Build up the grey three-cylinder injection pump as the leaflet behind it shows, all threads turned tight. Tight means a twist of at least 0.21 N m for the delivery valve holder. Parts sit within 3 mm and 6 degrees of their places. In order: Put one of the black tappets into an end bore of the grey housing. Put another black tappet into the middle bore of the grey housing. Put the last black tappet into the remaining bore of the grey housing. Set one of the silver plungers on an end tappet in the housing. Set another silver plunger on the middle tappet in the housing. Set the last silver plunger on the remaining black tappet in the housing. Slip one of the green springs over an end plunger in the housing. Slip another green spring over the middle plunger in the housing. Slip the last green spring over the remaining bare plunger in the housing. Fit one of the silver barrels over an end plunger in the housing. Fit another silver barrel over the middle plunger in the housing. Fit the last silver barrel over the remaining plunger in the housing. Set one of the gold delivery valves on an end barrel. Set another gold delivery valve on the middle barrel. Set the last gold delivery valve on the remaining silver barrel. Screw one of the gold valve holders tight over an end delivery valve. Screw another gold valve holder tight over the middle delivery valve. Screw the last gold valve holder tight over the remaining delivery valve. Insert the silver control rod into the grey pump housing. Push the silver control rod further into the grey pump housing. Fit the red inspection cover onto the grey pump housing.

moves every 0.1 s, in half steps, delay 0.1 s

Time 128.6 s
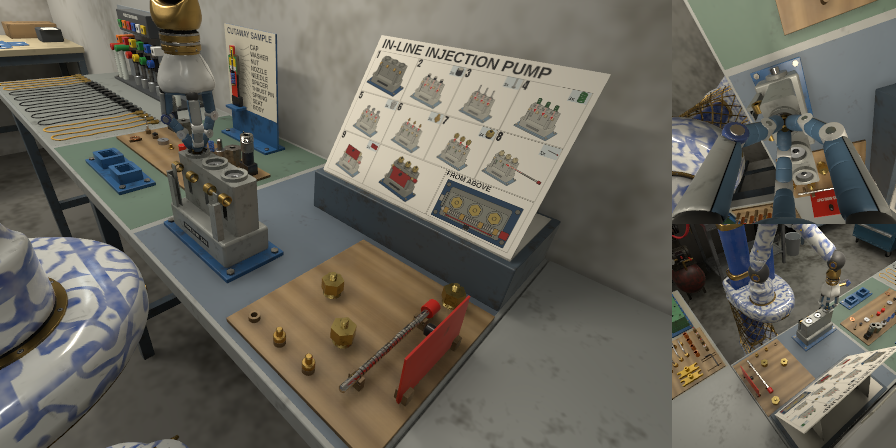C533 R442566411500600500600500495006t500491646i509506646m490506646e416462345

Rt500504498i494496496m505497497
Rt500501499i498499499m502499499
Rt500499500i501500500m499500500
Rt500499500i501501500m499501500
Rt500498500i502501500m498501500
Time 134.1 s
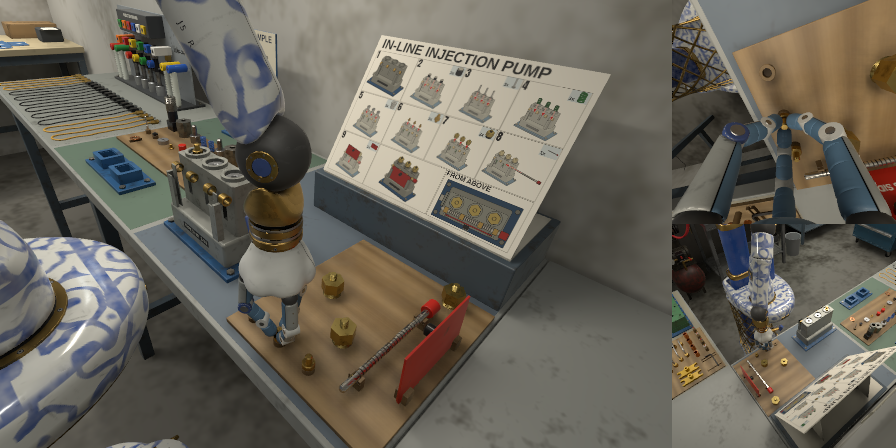C533 R488601336500600500600500495007t500489647i511506647m491506648e446468340

Rt500506497i492496496m508495495
R500500500
hold
hold
R500478500
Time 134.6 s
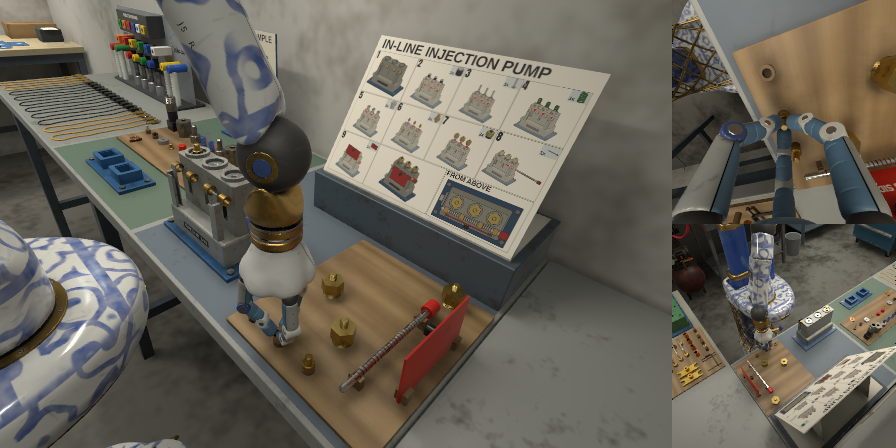C533 R488601336500600500600500495006t500489646i510506646m491505646e446468340

R499454502
R491432516
R482416532
R474410544
R471412554
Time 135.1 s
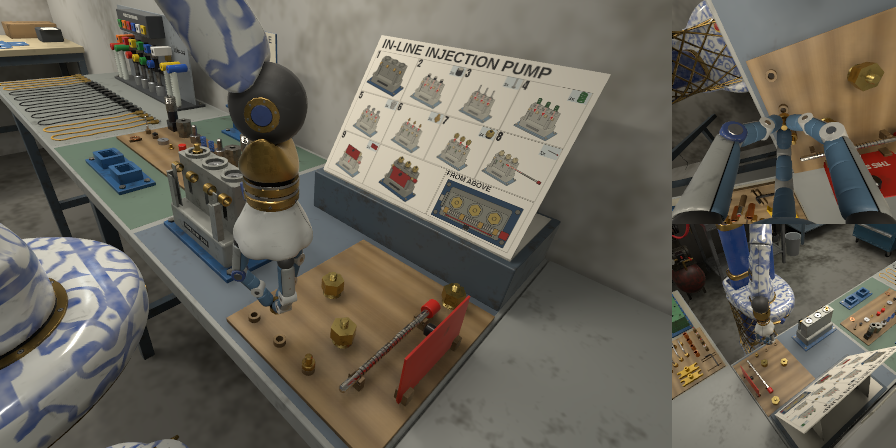C533 R486587340500600500600500495006t500489646i510506646m491505646e433462335

R469416559
R466420563
R463430570i493495496
R459442579
R453458590
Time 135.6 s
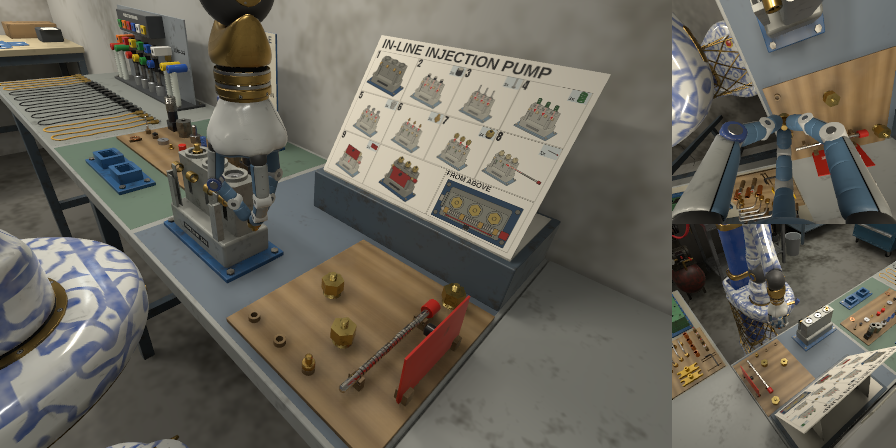C533 R477565356501600500600499495006t500489646i510506646m491505646e417458321

R450476593
R449490595
R449496597
R449498597
R450500593
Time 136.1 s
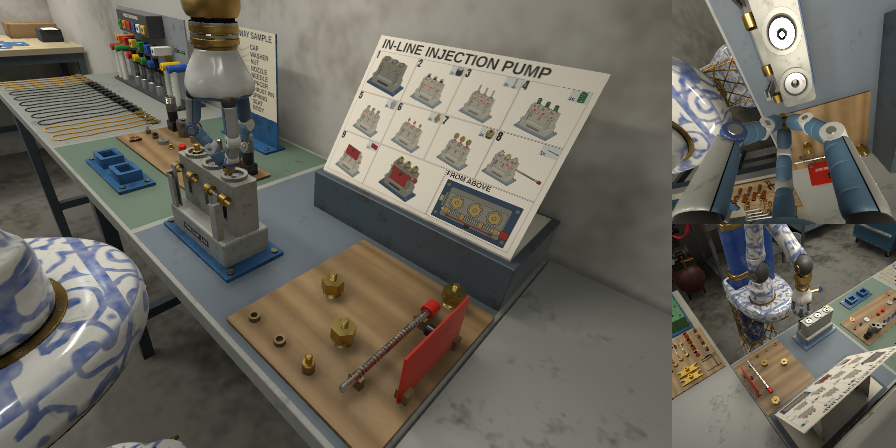C533 R463558382500600499600500495006t500489646i510505646m491505646e416458326

R459502577
R470502558
R484500531
R495500511
hold
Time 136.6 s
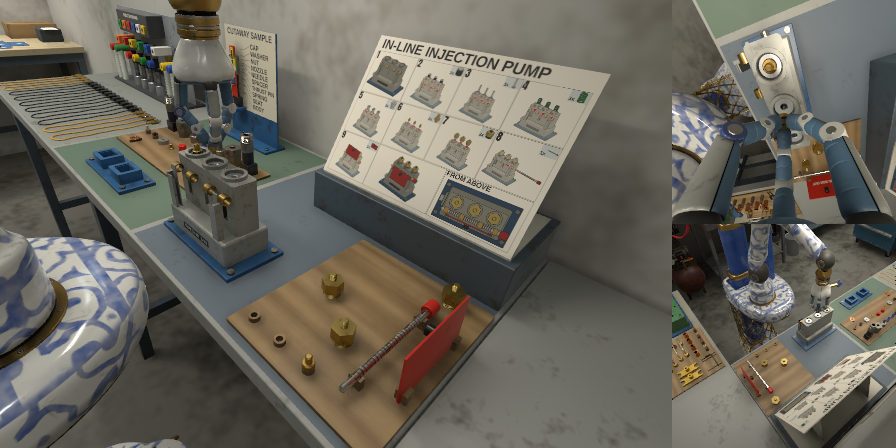C533 R453558399500600499600500495006t500489646i510505646m491505646e417459336

hold
hold
hold
hold
R500514500
R500528500
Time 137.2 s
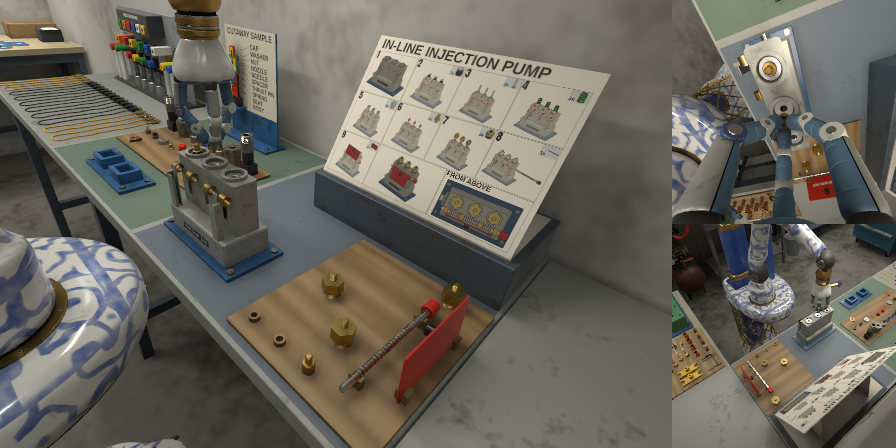C533 R453559400500600500600500495006t500489646i510505646m491505646e417459336

R501534503
R500530500
R500516500
R500504500
hold
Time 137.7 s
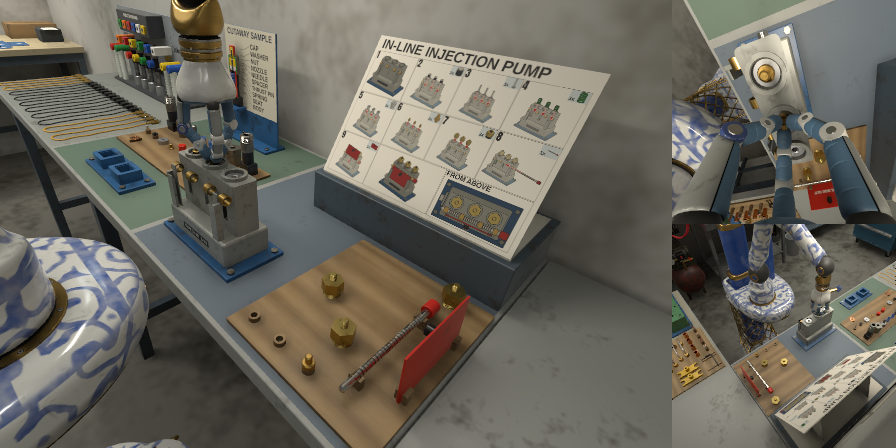C533 R453566400500600500600500495006t500489646i510505646m491505646e418460339

hold
Rt500505498i494496497m505497497
Rt500502499i498499499m502499499
Rt500499500i501500500m499500500
Rt500499500i501501500m499500500
Rt500498500i502501500m499501500
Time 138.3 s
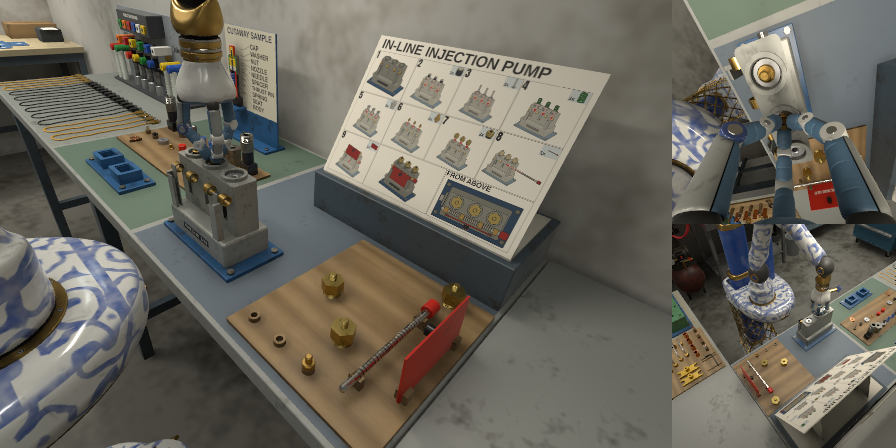C533 R453566400500600500600500495008t500488647i511506647m490506647e418460339

Rt500498500i502501500m498501500
Rt500497500i502501500m498502500
Rm497502500
hold
hold
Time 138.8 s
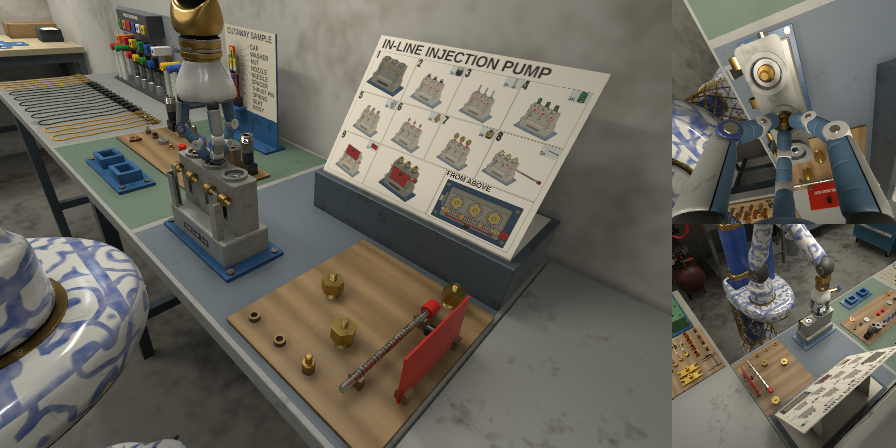C533 R453566400500600500600500495014t500485647i513507647m488508647e418460339

Rm499500500
hold
Ri501501500
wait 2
R505470489
R515446473t500498500i501501500m498501500
R529460446
R544486426t500498500
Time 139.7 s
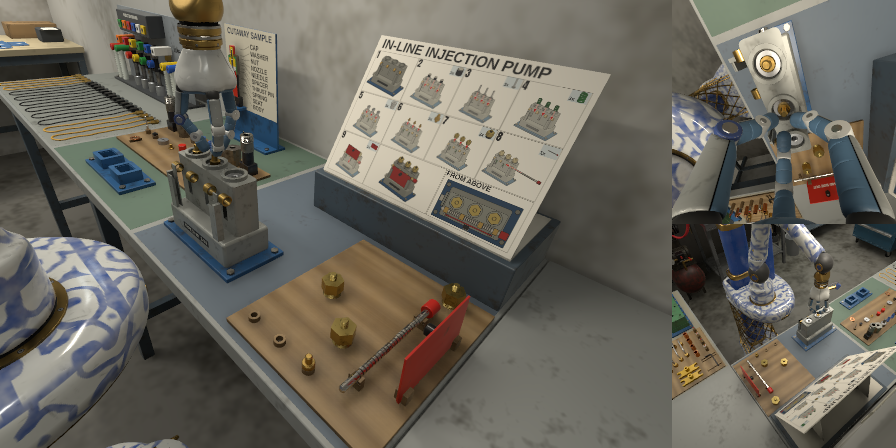C533 R455560397500600500600500495017t500484647i515509647m486508647e417459335

R549500417
R550508415
R549518417
R548528421
R547538423
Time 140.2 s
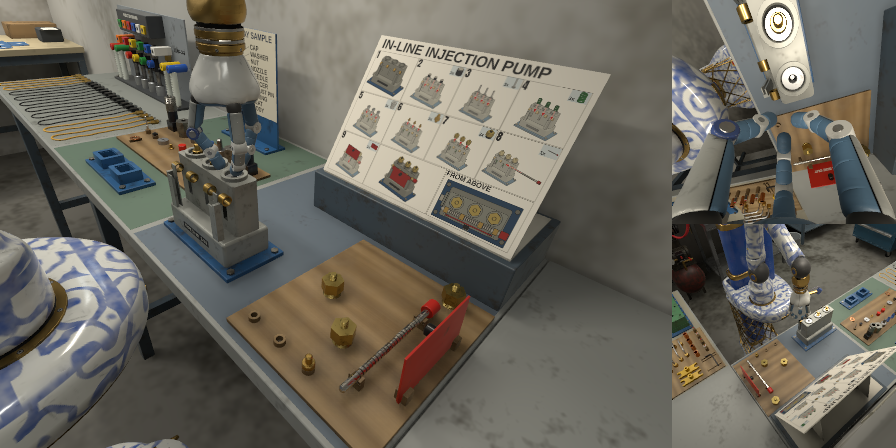C533 R468560375500600501600500495020t500482647i515509647m484509647e417458325

R545546424
R542550425
R542554427
R540554431
R542554431e544514541
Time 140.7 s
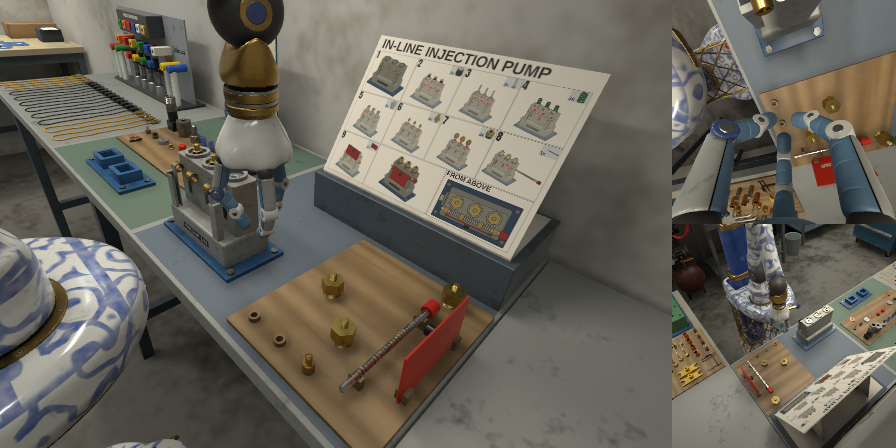C533 R480573354499600501600501495020t500482647i515509647m484509647e422459328

R543554430e553518539
R541554429
R541554429
R540552433
R534542446
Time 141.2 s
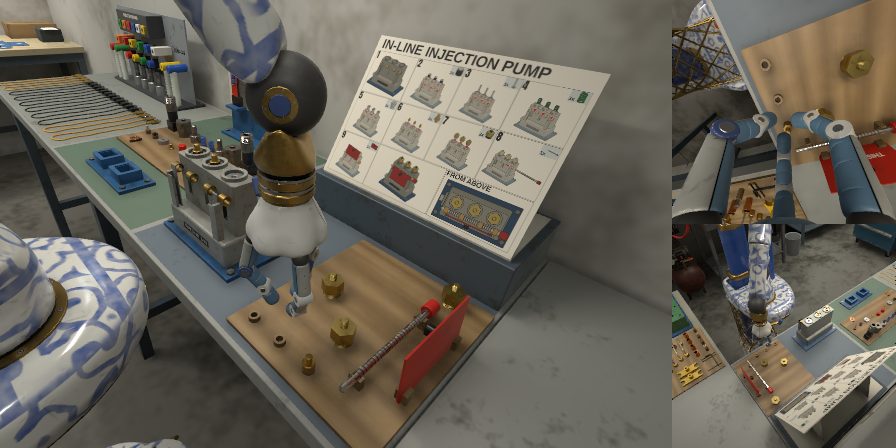C533 R492588335499600501600501495020t500482647i515509647m484509647e438464337

R523528461
R511514478
R504506493
hold
hold
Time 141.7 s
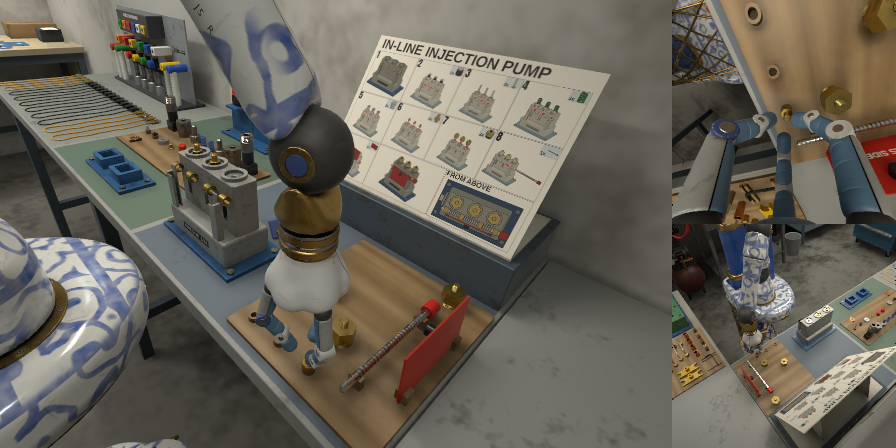C533 R497595326500600500600500495020t500482647i515509647m484509647e448468337

R500498500
hold
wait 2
R507512498
R512524495
R510526495
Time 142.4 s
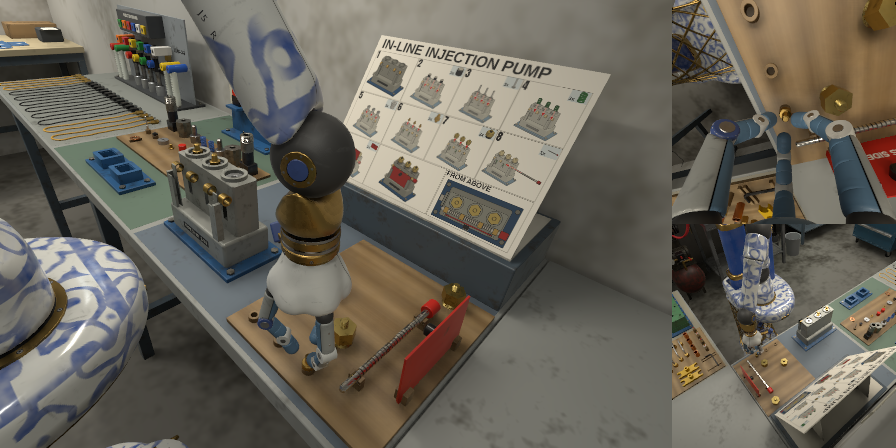C533 R498597325500600500600500495020t500482647i515509647m484509647e449469337

R503522497
R500512500
R500504500
hold
Rt500503500i498498500m503499500
Rt500505500i496497500m505497500
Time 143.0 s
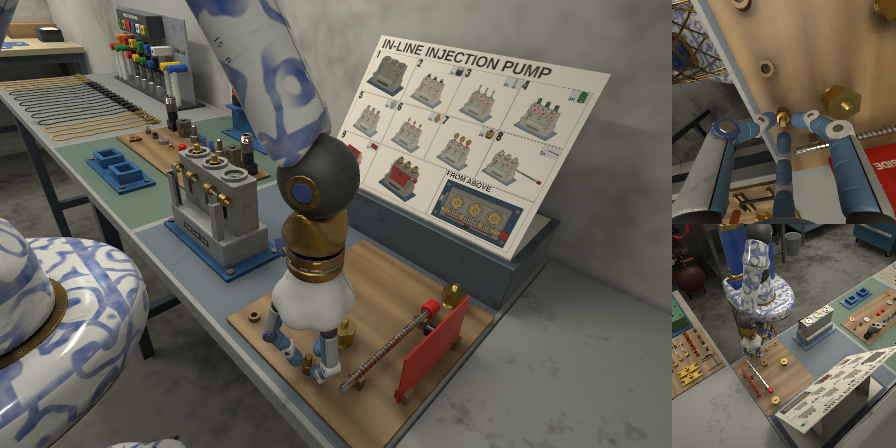C533 R499601325500600500600500495020t500482647i515509647m484509647e454471337

Rt500505500i496497500
Rt500505500i495497500m505497500
Rt500505500i495497500m505497500
Rt500500499i499500500m505497500
Rt500499499i500500499m505497500
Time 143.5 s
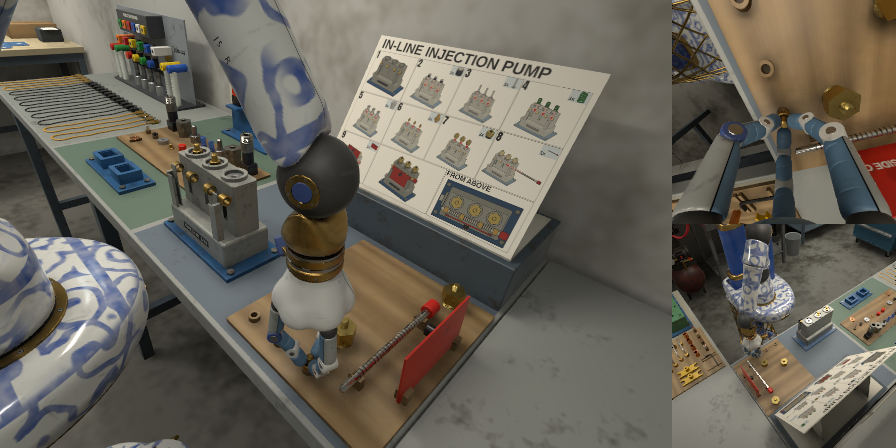C533 R499601325500600500600500495007t500488648i511507648m491505647e454471337

Rt500504498i495497497m502499498
Rt500509497i491494495m505497496
Ri491494496
Rt500507498
Ri493494496
